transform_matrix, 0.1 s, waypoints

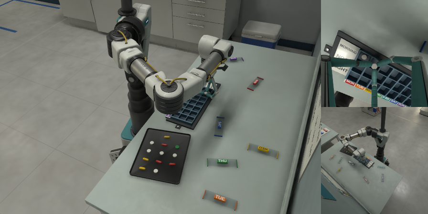R 417 -101 857, 0 0 -100, -18 -98 0, 14, tips 0 -14 166, 11 7 167, -11 6 167. Base. Camera 588 -1121 1744, -28 68 -68, 95 32 -7
matrix: 0.984 -0.177 -0.004 0.417 -0.177 -0.984 -0.002 -0.101 -0.004 0.003 -1.000 0.857; gripper: 0.014; thumb: 0.000 -0.014 0.166; index: 0.011 0.007 0.167; middle: -0.011 0.006 0.167
base: 0.000 0.000 0.000

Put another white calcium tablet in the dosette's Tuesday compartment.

matrix: 0.984 -0.178 0.006 0.416 -0.178 -0.984 0.004 -0.101 0.005 -0.005 -1.000 0.851; gripper: 0.010; thumb: 0.000 -0.013 0.166; index: 0.009 0.006 0.167; middle: -0.009 0.005 0.166
